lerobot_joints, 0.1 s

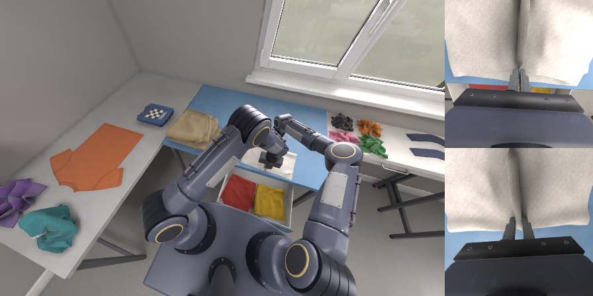R joints 10 81 41 55 -67 71 -142, 617 -99 797, -4 0 -100, 4 100 0, 14. L joints -39 75 -11 78 -14 35 45, 482 -96 795, 9 -1 -100, -3 -100 0, 3. Torso joints 554. Base. Camera 41 21 1555, 53 18 -83, 32 -95 0
{"right_j1.pos": 10.2, "right_j2.pos": 81.4, "right_j3.pos": 40.6, "right_j4.pos": 54.7, "right_j5.pos": -66.7, "right_j6.pos": 70.8, "right_j7.pos": -141.5, "right_grip.pos": 13, "left_j1.pos": -39.1, "left_j2.pos": 74.6, "left_j3.pos": -11.3, "left_j4.pos": 78.4, "left_j5.pos": -14.2, "left_j6.pos": 35.1, "left_j7.pos": 44.8, "left_grip.pos": 2, "t1.pos": 553.6, "forward.pos": 0.0, "left.pos": 0.0, "turn_left.pos": 0.0}

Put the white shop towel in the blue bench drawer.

{"right_j1.pos": 10.3, "right_j2.pos": 81.4, "right_j3.pos": 40.6, "right_j4.pos": 54.6, "right_j5.pos": -66.6, "right_j6.pos": 70.7, "right_j7.pos": -141.7, "right_grip.pos": 19, "left_j1.pos": -39.1, "left_j2.pos": 74.8, "left_j3.pos": -11.3, "left_j4.pos": 78.4, "left_j5.pos": -14.2, "left_j6.pos": 35.1, "left_j7.pos": 44.8, "left_grip.pos": 1, "t1.pos": 553.4, "forward.pos": -0.1, "left.pos": -0.1, "turn_left.pos": 0.0}
